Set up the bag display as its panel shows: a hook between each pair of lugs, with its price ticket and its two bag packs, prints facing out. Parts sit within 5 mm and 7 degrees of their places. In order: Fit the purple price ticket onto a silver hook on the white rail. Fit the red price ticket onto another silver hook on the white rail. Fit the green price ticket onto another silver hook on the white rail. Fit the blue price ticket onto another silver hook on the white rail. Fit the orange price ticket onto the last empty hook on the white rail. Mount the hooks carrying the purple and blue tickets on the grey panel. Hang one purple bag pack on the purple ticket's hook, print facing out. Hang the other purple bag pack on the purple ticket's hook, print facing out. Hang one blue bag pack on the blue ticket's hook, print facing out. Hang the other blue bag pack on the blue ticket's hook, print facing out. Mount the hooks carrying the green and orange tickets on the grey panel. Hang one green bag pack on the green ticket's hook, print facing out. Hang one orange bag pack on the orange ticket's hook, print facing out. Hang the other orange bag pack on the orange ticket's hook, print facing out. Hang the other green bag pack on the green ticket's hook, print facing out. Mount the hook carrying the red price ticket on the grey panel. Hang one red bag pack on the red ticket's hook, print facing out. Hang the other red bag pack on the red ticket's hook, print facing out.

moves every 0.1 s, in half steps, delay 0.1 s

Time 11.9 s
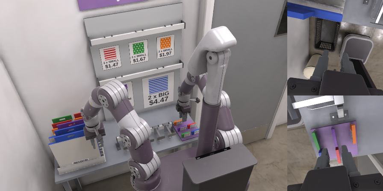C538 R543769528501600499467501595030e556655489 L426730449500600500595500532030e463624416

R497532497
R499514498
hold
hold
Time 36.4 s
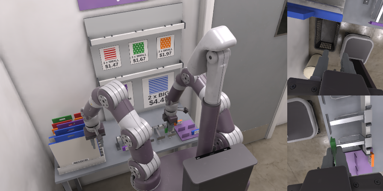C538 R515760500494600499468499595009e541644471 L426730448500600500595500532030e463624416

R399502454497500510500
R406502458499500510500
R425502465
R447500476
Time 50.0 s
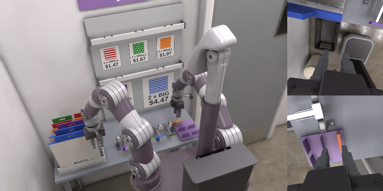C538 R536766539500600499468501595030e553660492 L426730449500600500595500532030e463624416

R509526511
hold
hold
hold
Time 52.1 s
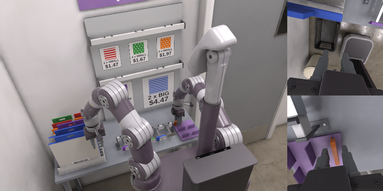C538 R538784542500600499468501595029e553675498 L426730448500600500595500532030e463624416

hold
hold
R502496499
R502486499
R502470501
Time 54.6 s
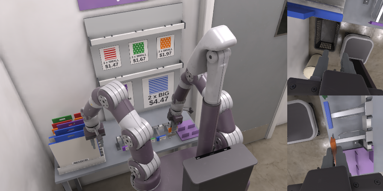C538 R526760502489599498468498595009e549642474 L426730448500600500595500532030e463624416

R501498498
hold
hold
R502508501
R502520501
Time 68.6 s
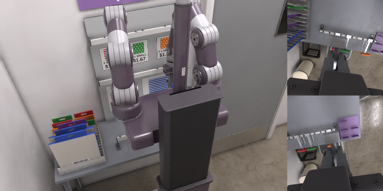C538 R525698537499600503595500532011e538575511 L458698514499600503595500532012e463577483

B535502500
B525501500
B513500500
hold
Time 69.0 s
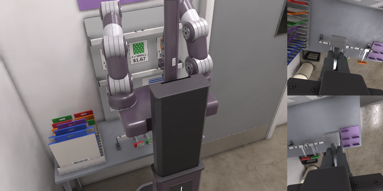C538 R519698552499600503595500532011e532575526 L452698529499600503595500532012e457577498

hold
hold
hold
hold
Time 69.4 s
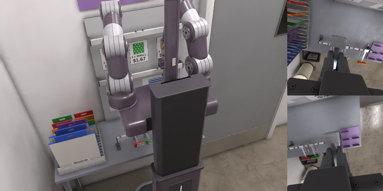C538 R519697551499600503595500532011e532575526 L453697528499600504595500532012e457577498

R495496515502500501500 L495496515502500501500
R494490527506500502500 L494490527506500502500
R490484549510500503500 L492484548510500503500
R488480563512500503500 L488482563511500505500
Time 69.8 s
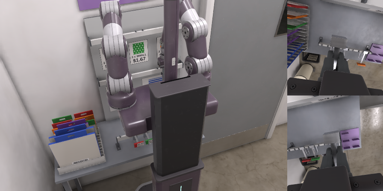C538 R518697556498600505595500532011e533575528 L452697533498600506595500533012e457577499

R489482557512500503500 L489484557509500505500
R493488540508500502500 L492488541508500502500
R494492519 L497492518
R499496502502500501500
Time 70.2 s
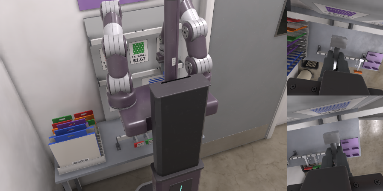C538 R516694567496599511595500532011e533576529 L450694545496599512595500532012e457578501

L499496496502500501500
hold
L501498498
R500498500 L502500501
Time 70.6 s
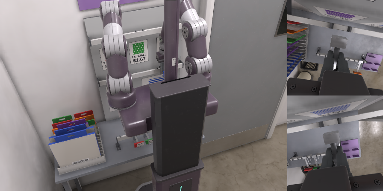C538 R516694567496599512595500532011e533576529 L450694544496599513595500532012e457578501

R495498509 L498500508
R493500517 L495500517
R491502524 L491502524
R490504526 L490504526
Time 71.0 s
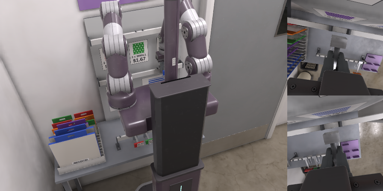C538 R515694569496599512595500532011e533577530 L449694546496599512595500533012e457578502

R492506521 L494506521
R497508512 L497508510
R499512502 L499512502
R500514500 L500514500
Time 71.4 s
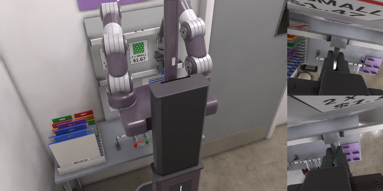C538 R514696573496599512595500532011e531579534 L448696551496599512595500532012e456581506

R501518498 L500518500
R501520498 L501522498
R501520498 L501520498
R501516498 L501516498
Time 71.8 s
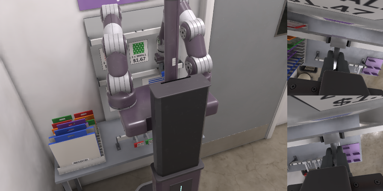C538 R514701573496599512595500532011e530582537 L448701551496599513595500532012e455584509

R501508498 L501508498
R501502498
hold
hold
R501498498500500500514 L501500498500500500514
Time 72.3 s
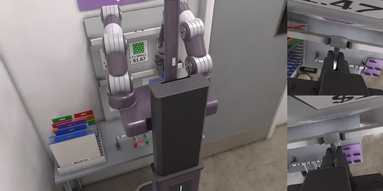C538 R514703573496599512595500532011e530583537 L448703551496599513595500532012e455585510

hold
hold
hold
R502494494 L502492494
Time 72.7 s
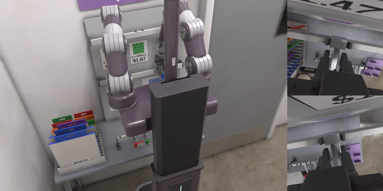C538 R514703574496599512595500532025e530583537 L448703551496599513595500532026e455585510

R503484490 L503480490
R504466487 L504464487
R506448481 L508448481
R510446474 L511446470
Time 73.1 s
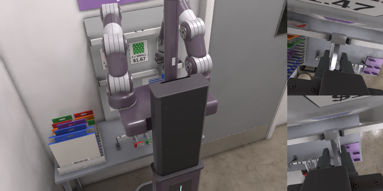C538 R514698572496599512595500532025e531581535 L448698549496599513595500532026e456582507

R513456464 L514458460
R518472453 L519474449
R521488442 L523488436
R529496431 L527496421
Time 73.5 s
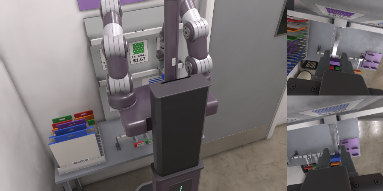C538 R517690564496599513595500532025e535573526 L451690541496599513595500532026e458575497

R535496423500502500500 L530498411
R548492429498506499500 L525496416498498499500
R565490448496512499500 L512498431496494499500
R579488473494518498500 L490502449492488500500
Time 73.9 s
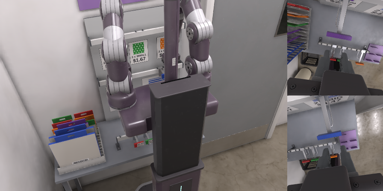C538 R525689549496599512596500530025e539569516 L456689523496599513594500533026e461571486

R588486499492524500500 L465506463488482499500
R594484515490528499500 L440510470485474495500
R600484521490530497500 L415514471481462492500
R605484520493532496500 L401518469481456492500
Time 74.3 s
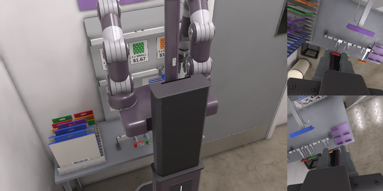C538 R544686549497600507599502512025e548566513 L447691515497600503588501548026e458570484

R606482521493532496500 L397522466486454492500
R603482520493530496500 L398528464492452491500
R592484519493528496500 L401532462498452493500
R575486514495522496500 L402536459500452494500
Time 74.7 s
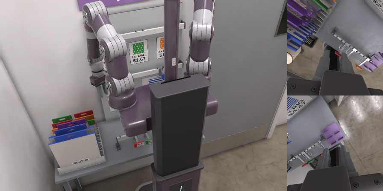C538 R567682553499600502599502488025e558566515 L424697508507600496564499577026e438576489

R554490509495514496500 L404540459502450494500
R530494505497508497500 L404542459504450495500
R512496501 L404542459504450495500
L402540459504450495500
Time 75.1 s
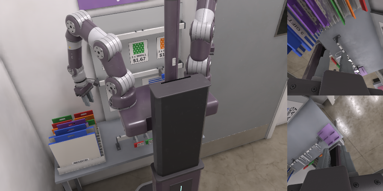C538 R574681554499600499598500481025e561567516 L407705502513599500537495593026e425582487

L404538459502450494500
L406538460502450492500
L405538462500452492500
L406536464500454492500
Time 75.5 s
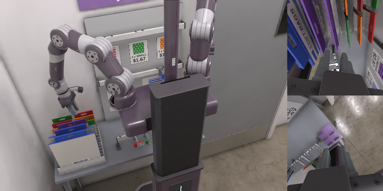C538 R574681554500600499598500481025e561567516 L384714493519598508497492600026e405596478

L414532466502456492500
L429526473504462495500
L454518480503474497500
L474508488502486499500
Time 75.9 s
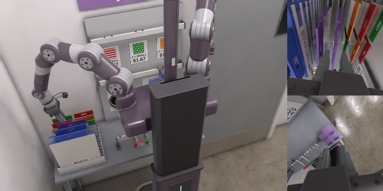C538 R573681554500600499598500481025e561567516 L370720488521597515471491595026e396606472

L491502495
hold
L502498501499500502500
hold
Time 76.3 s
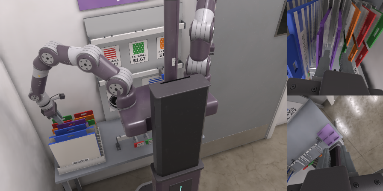C538 R574681554500600499598500481025e561567516 L368720488521596516469491595026e395607471

hold
hold
R504500499
hold
hold
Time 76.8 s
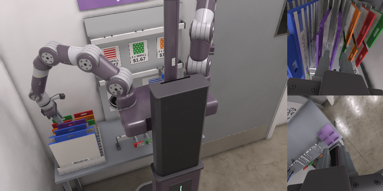C538 R574681554500600499598500481025e561567516 L368720488521597516469491595026e395607472

hold
L502510501
L501524502
L501536502
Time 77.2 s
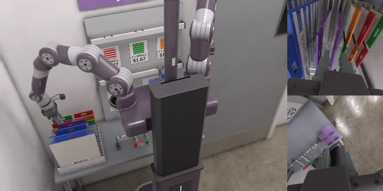C538 R574681554500600499598500481025e561567516 L368723488521597516469491595026e394609472

L501542504
L503540505
L501528502502502501474
L502514501
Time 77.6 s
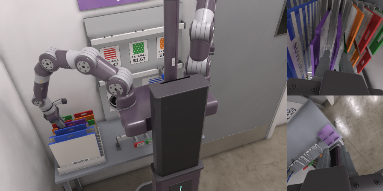C538 R574681554500600499598500481025e561567516 L368730489521596516469491595024e392615473

L502502499499500502500
hold
hold
L502488499
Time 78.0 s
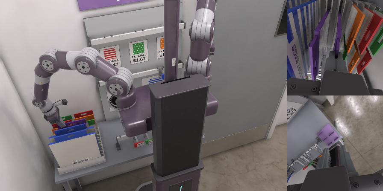C538 R574681554500600499598500481025e561567516 L368731489521596516469491595005e392616473

L503474497
L502450494500500500500
L506434493
L512434495501504498500
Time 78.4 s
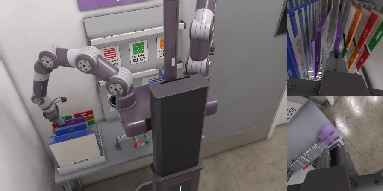C538 R574681554500600499598500481025e561567516 L368723488520597516469491595005e394609472

L521446500501508496500
R502500501 L538458511502518494500
L558466521502528494500
L583474531500540492500
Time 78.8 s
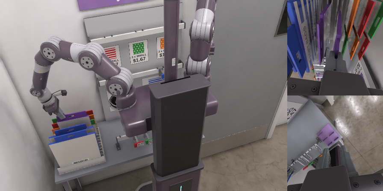C538 R574681554500600499598500481025e561567516 L376713490525596514481491598005e399600474

L598478537499552489500
L604482537498562491500
L603484532498566493500
L594486528495568496500
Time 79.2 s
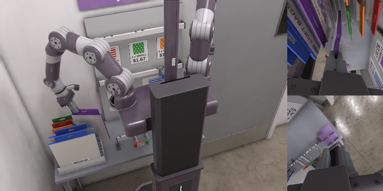C538 R574681555500600499598500481025e561567516 L394710496532595502517492598005e406596481

L587488523494568498500
L580488519496568501500
L575488516496568505500
L569488514498568506500
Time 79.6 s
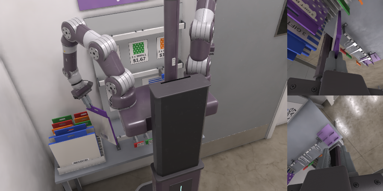C538 R574681555500600499598500481025e561567516 L411708501527595483562496579005e417591492

L568490511498568506500
L565490513500568506500
L564492515500566506500
L564492517503566505500
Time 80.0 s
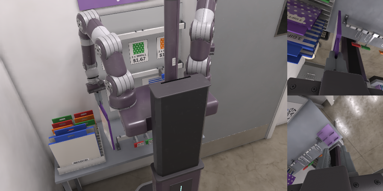C538 R574681555500600499598500481025e561567516 L427706504507596472594503533005e436585501

L563494520503566503500
L564496523503568503500
L564498525504568501500
L564500529504568501500
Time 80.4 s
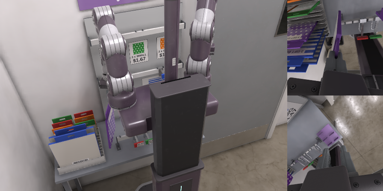C538 R574681555500600499598500481025e561567516 L439705508492596474599506490005e447583503

L563502535502566499500
L561504541502566499500
L558506544501568498500
L556508550501568498500
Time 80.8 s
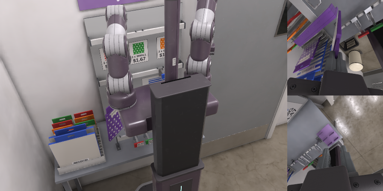C538 R574681555500600499598500481025e561567516 L452706516481597483582507444005e461583505

L553510555501566498500
L546512557501562498500
L539512553499556498500
L527508541499540498500
